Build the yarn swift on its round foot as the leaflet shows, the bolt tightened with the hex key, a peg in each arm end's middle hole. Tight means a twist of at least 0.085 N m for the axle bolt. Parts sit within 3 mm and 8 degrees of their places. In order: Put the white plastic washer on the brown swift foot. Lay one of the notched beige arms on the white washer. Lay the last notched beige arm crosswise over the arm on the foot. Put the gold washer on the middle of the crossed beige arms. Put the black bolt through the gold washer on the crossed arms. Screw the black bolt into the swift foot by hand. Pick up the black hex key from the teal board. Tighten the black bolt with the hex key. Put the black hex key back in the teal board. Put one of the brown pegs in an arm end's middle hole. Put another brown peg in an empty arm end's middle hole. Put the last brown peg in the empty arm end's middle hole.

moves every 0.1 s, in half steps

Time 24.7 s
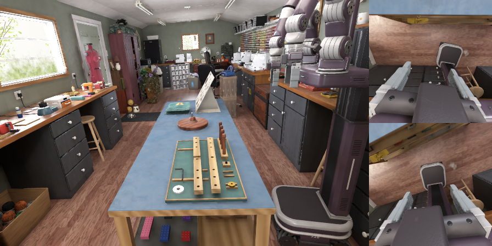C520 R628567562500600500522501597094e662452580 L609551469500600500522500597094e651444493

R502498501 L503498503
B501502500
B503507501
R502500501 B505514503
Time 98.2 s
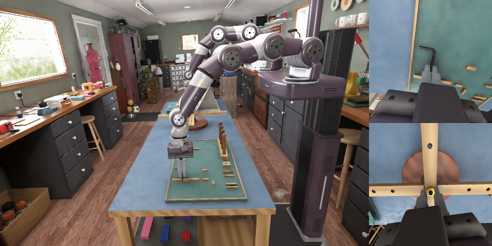C520 R502602568500600500513500401020e548492563 L489623422499600490600501501004e537517441

R504498501500432500500
R503498500500398500500
R503498500499386502500
R502498501497384500500
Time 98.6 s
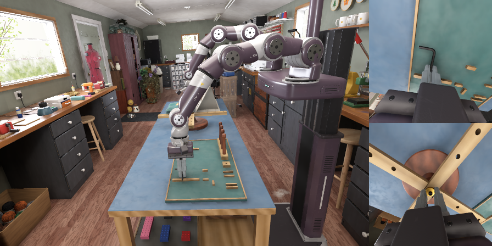C520 R503602568499600500575501434020e548492563 L489623422499600490600501501004e537517441

R502498501498386499500
R502498501500386500500
R503498500500384500500
R502498501500384500500
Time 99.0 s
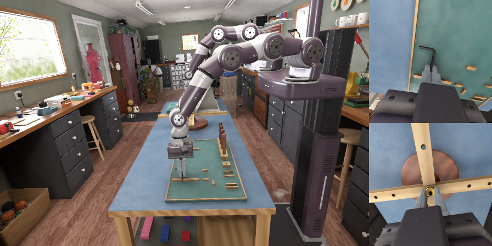C520 R503602568500600500599500511020e548492563 L489623422499600490600501501004e537517441

R502498501500384500500
R502498501498384499500
R503498500498384499500
R503498500500386500500
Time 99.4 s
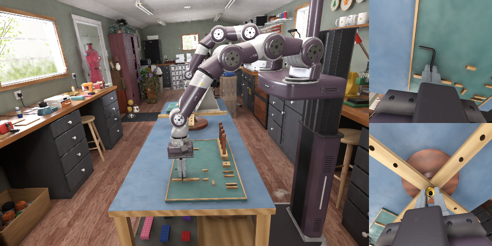C520 R503602568500600500559500581020e548492563 L489623422499600490600501501004e537517441

R503498500500384500500
R502498501500384500500
R502498501498384499500
R502498501498384499500
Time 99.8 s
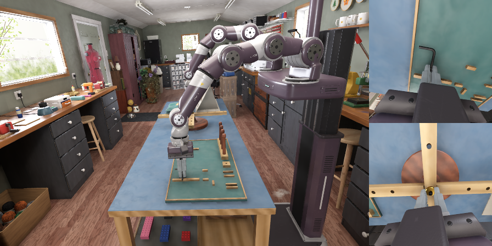C520 R503602568500600500479500598020e548492563 L489623422499600490600501501004e537517441

R502498501500386500500
R504498501500386500500
R504498501500384500500
R503498500500384500500
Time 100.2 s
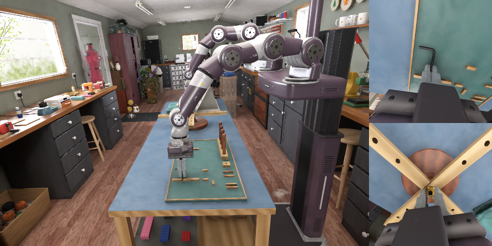C520 R503602568500600500414500550020e548492563 L489623422499600490600501501004e537517441

R502498501500386500500
R502498501500386500500
R502498501500384500500
R503498500500384500500
